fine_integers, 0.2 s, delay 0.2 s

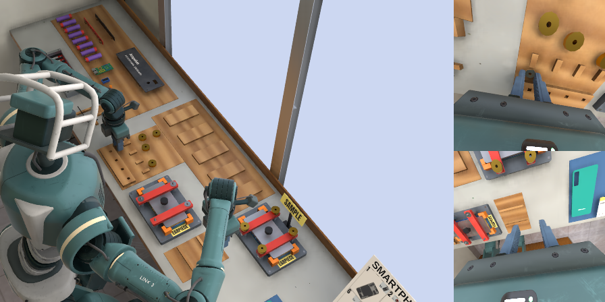R 353 -311 172, 0 -1 -100, -1 -100 1, 40. L 318 254 7, -1 0 -100, 0 -100 0, 19. Base. Camera -154 -991 1545, 39 51 -77, 84 -55 5
35304,-31083,17249,31362,-195,34,4035,31779,25424,674,-31400,-59,88,1887,0,0,0

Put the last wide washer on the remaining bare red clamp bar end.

35292,-31096,17313,31364,-197,42,4035,31273,22488,8022,-31393,-64,1238,1304,2,3,0
